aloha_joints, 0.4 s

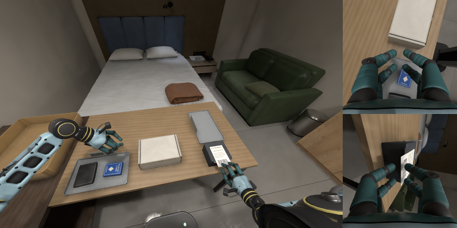R joints 24 86 -109 127 -68 -69 135, 298 -330 856, 90 0 -43, 43 0 90, 17, tips 19 -17 131, 19 17 131, -19 17 131, -19 -16 131. L joints 28 54 -30 108 81 -77 48, 469 191 960, 14 -51 -85, -97 -26 0, 12, tips 19 14 131, 19 -14 131, -19 -14 131, -19 14 131. Torso joints 755. Base. Camera 132 -15 1458, 70 -13 -70, -18 -98 0
[0.480, 0.936, -0.528, 1.887, 1.422, -1.352, 0.833, 0.11, 0.019, 0.014, 0.131, 0.019, -0.014, 0.131, -0.019, -0.014, 0.131, -0.019, 0.014, 0.131, 0.419, 1.502, -1.906, 2.225, -1.190, -1.203, 2.356, 0.16, 0.019, -0.017, 0.131, 0.019, 0.017, 0.131, -0.019, 0.017, 0.131, -0.019, -0.016, 0.131, 0.755, 0.000, 0.000, 0.000]

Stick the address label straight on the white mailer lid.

[0.480, 0.937, -0.528, 1.888, 1.422, -1.352, 0.833, 0.11, 0.019, 0.014, 0.131, 0.019, -0.014, 0.131, -0.019, -0.014, 0.131, -0.019, 0.014, 0.131, 0.443, 1.500, -1.878, 2.220, -1.150, -1.164, 2.341, 0.16, 0.019, -0.017, 0.131, 0.019, 0.017, 0.132, -0.019, 0.017, 0.132, -0.019, -0.017, 0.131, 0.755, 0.000, 0.000, 0.000]
